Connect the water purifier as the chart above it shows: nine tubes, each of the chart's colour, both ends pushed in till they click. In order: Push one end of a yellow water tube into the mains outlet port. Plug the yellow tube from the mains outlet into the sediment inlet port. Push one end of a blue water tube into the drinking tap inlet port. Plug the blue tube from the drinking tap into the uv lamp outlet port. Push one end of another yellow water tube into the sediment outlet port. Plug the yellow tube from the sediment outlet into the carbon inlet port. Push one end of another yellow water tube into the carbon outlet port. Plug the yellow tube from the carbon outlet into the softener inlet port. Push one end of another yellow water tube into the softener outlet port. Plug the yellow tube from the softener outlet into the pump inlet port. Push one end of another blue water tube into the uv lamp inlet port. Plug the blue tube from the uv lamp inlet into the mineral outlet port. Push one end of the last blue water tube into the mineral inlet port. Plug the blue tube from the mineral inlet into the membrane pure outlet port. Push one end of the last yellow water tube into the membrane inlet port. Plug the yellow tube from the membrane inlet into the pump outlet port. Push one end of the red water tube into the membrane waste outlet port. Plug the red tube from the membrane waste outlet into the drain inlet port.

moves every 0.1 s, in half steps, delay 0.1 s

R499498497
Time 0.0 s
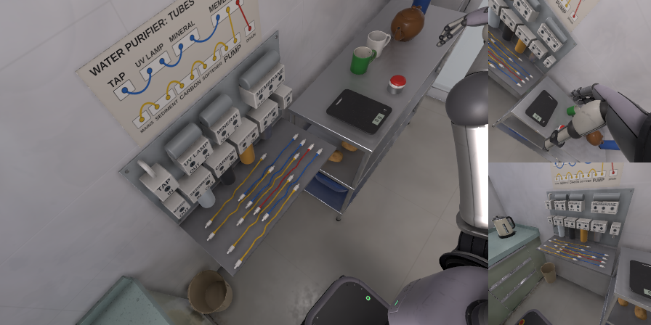C558 R610618385500600500432500573081t513490603i518589604m503590605r489590602e576588319

B503496503
B510485510
B520472518
B528462525
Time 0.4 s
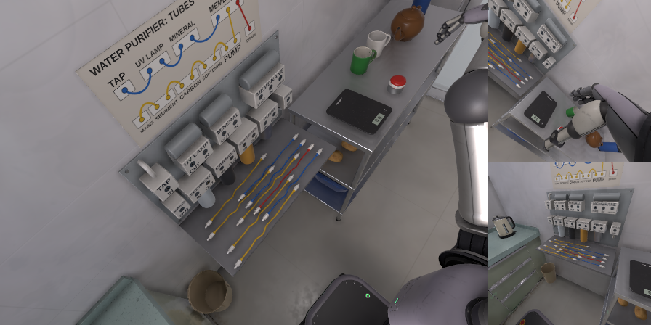C558 R608617390500600501430500572081t513490603i518589604m503590605r489590602e576588325

B531459527
B528462525
B520472519
B510486510
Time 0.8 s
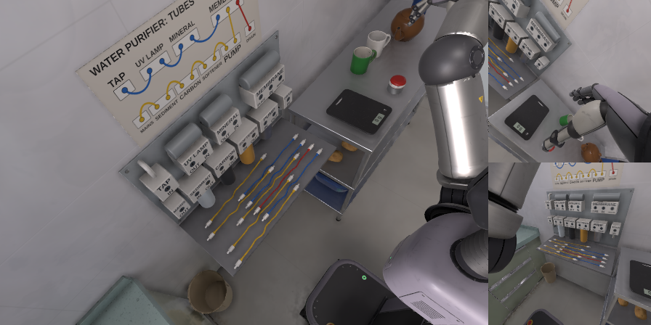C558 R600619414500600499425501567081t513490603i518589604m503590605r489590602e572588344

hold
hold
hold
hold
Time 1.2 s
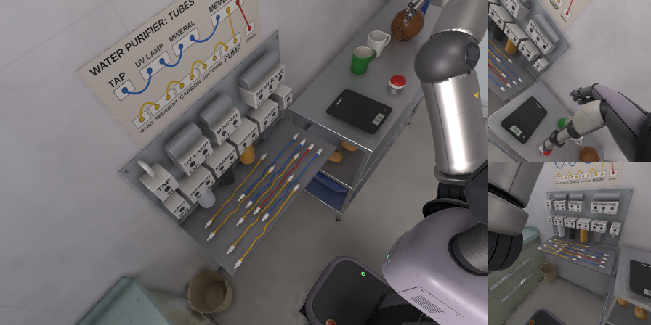C558 R599617412500600500425500566081t513490603i518589604m503590605r489590602e572588344

hold
hold
hold
hold
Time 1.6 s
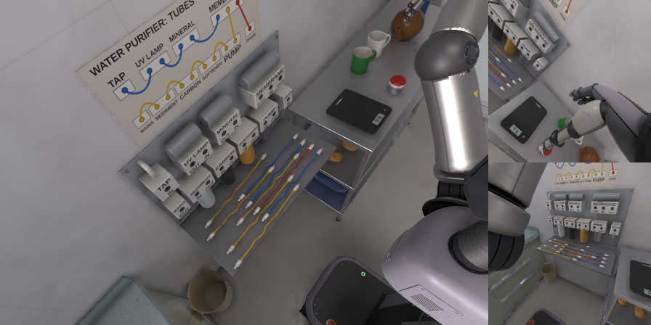C558 R599618414500600500425500566081t513490603i518589604m503590605r489590602e572588345

hold
hold
hold
R499502497
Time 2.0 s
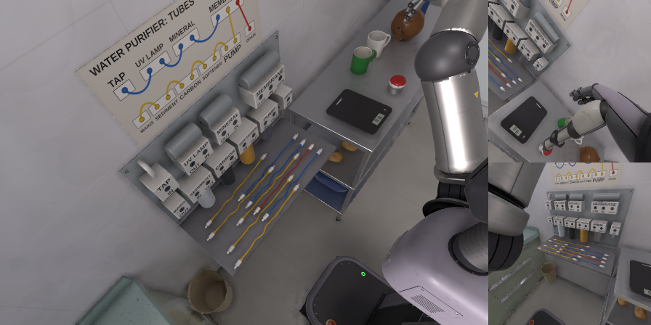C558 R599618414500600500425500566081t513490603i518589604m503590605r489590602e572588345

R497512497e500514500
R497526497e500530500
R499544497e502546501
R499556497e499554502
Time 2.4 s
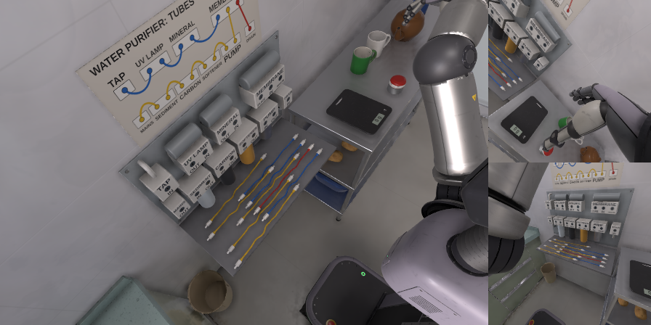C558 R599622413500600500425500566081t513490603i518589604m503590605r489590602e572591345

R499566497e497558501
R499562497e499558502
R499558497e499558502
R499554497e501556503
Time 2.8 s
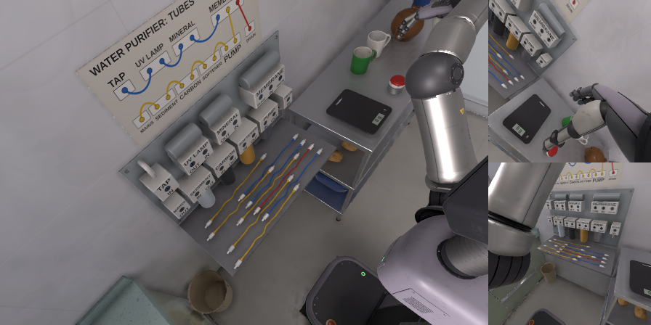C558 R599632413500600500425500566081t513490603i518589604m503590605r489590602e572601345

R499554497e501556503
R499554497e502556501
R499554497e502556501
R499554497e502556501
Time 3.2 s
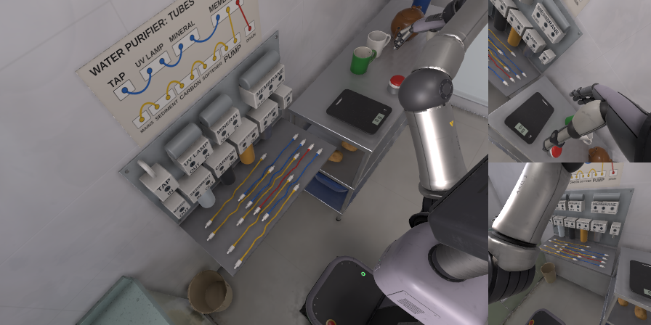C558 R599642413500600500425500566081t513490603i518589604m503590605r489590602e572610345

R499554497e502556501
R499554497e502556501
R499552497e502556501
R499552497e502556501
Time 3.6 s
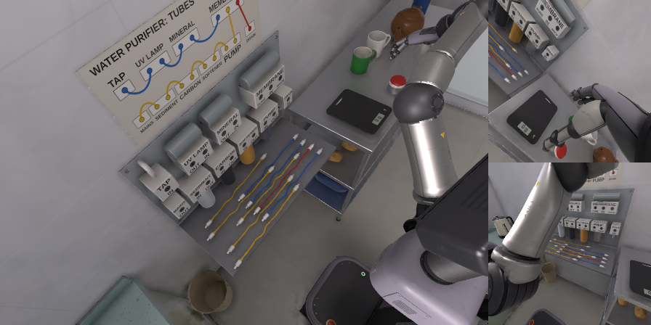C558 R599651413500600500425500566081t513490603i518589604m503590605r489590602e572619345

R499552497e502556501
R499552497e502556501
R499544497e504554500
R499532497e504542500
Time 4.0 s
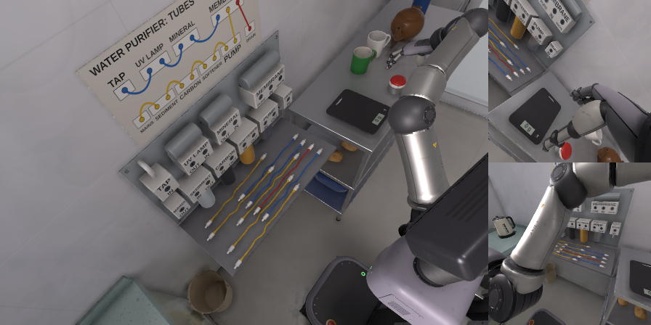C558 R599659413500600500425500566081t513490603i518589604m503590605r489590602e572628345

hold
hold
hold
hold
Rm500498500
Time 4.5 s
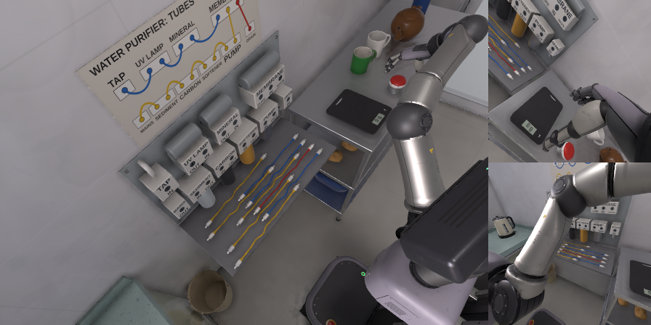C558 R599661413500600500425500566081t513490603i518589604m503590605r489590602e572631345

Ri498500500m500484499r500491501
Ri496500500m500463488r500464495
Ri496500500m501453468r502446473
Ri497500500m502465463r502457456
Rr502480461
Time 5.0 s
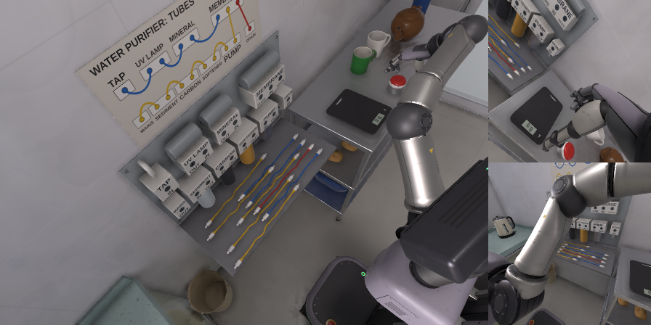C558 R599662413500600500425500566065t513490603i514589604m504545584r490543588e572631345

Rm501496488r501497479
Rm500499494
Rm500500496r500500497
R498498499
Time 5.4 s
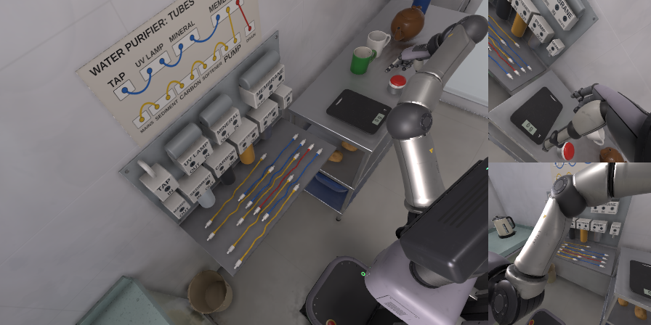C558 R599662413500600500425500566061t513489603i513589604m505536564r492534557e572631345

R494502500502496501500
R488508504501492503500
R478516506502486505500
R466522508505480509500
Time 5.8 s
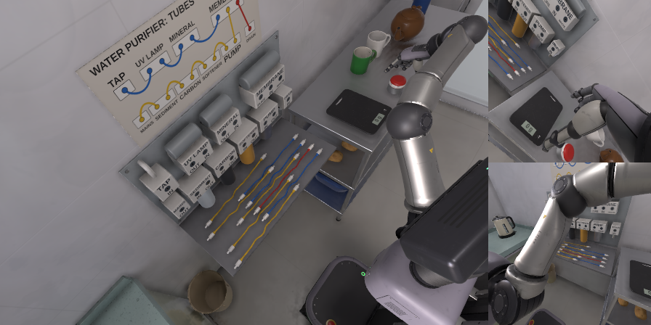C558 R598662414499600500423499564061t513489603i513589604m505537563r492533556e572631345

R455530509507474509500
R442536510510468513500
R428542511511464515500e499502502
R417548511514458519500
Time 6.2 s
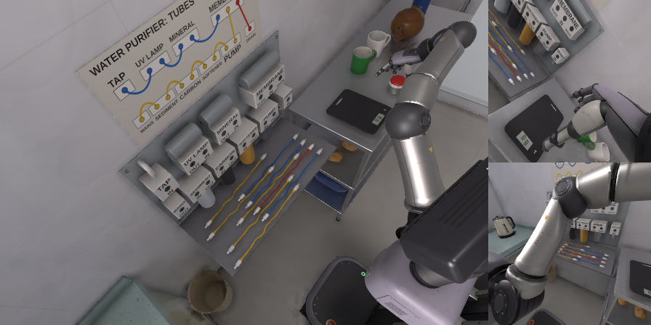C558 R591667416493600504415492552061t513489603i513589604m505537563r491533556e571632346

R404550507517454522500
R391554502521450528500e497504501
R376554496524448532500e497502501
R364554489527446535500e497502501
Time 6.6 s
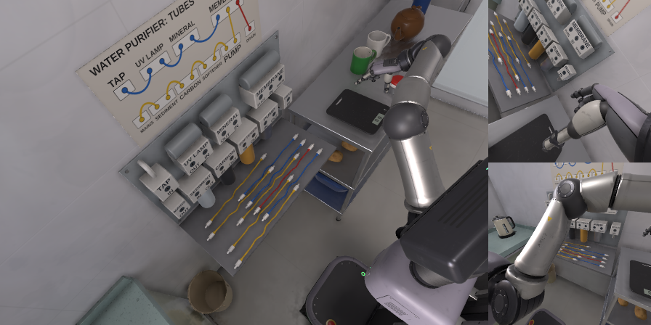C558 R574676417479597509407477527061t513489603i513589604m505537563r491533556e571633346

R352550480528446538500e495504502
R340546468530448543500e493506501
R330540455532448548500e491506501
R324532439535452551500e489504500
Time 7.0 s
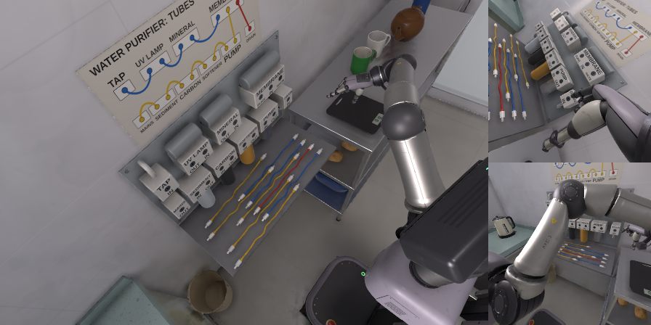C558 R550684414455588513411455494061t513489603i513589604m505537563r491533556e570633346

R317522424535454556500e489504500
R315510408535458560500e488502497
R316498391535462562500e488504497
R318486374534468564500e485502494
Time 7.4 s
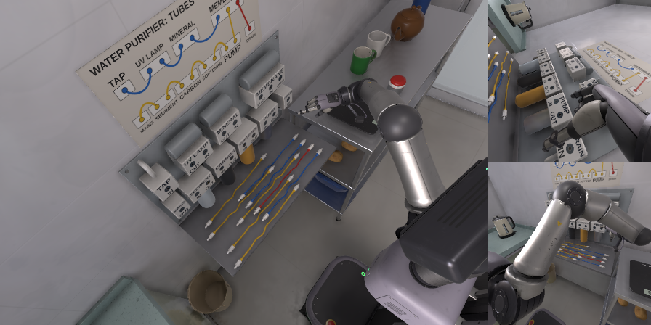C558 R519687402426566513434435462061t513489603i513589604m505537563r491533556e567634345

R318472359531472565500e480504492
R321460347529478566500e474506489
R327450334523484564500e466510488
R337444325517490563500e461512484
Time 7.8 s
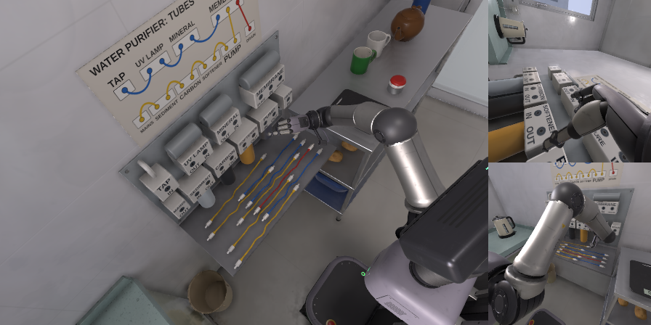C558 R489682379406533509468425442061t513489603i513589604m505537563r491533556e564635343

R351436316511496561500e458512482
R369430311505500556500e458514480
R388428312496506550500e460514481
R409436330479514541500e462522488
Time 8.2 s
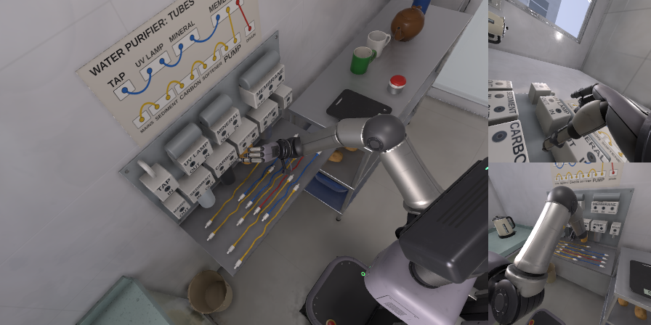C558 R465671350400500508495422437061t513489603i513589604m505537563r491533556e557637340

R426454365454522526500e464532502
R442482411426530510500e467546517
R454510450407534494500e471558529
R465534470398534479500e475562533
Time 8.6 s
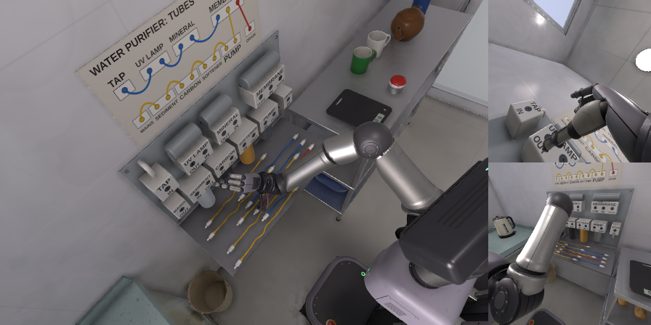C558 R453664329403490523500408461061t513489603i513589604m505537563r491533556e551643342

R473548476397528468500e481564535
R484556470400522460500e483564534
R495560461404514455500e488566534
R504558454409508453500e490560528
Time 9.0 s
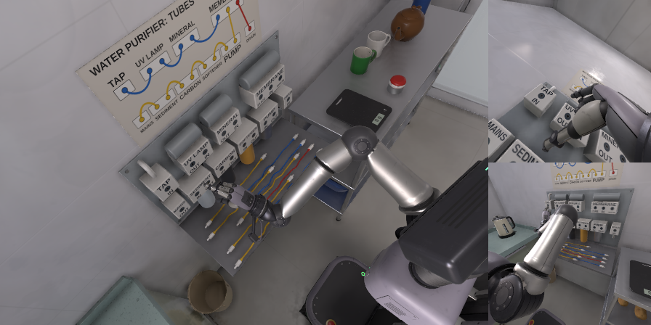C558 R449673326409524534481404518061t513489603i513589604m505537563r491533556e548654347

R512552444413500453500e494558526
R519542439420494453500e498554525
R525532435423488455500e499554523
R530520434430484460500e503550523
